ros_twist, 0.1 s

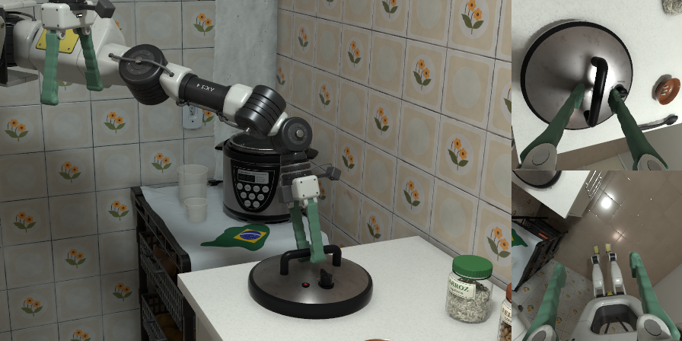R 433 25 424, 0 0 -100, 0 -100 0, 124. L 835 250 78, 29 -19 -94, 65 -68 34, 47. Camera 1257 -1076 706, -36 88 -31, 92 39 2

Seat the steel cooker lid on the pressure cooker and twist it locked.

right_twist: {linear: {x: 0.000, y: 0.000, z: 0.000}, angular: {x: 0.00, y: 0.00, z: 0.00}}
right_gripper: {position: 0.124}
left_twist: {linear: {x: 0.004, y: 0.002, z: 0.000}, angular: {x: 0.00, y: 0.00, z: 0.00}}
left_gripper: {position: 0.007}
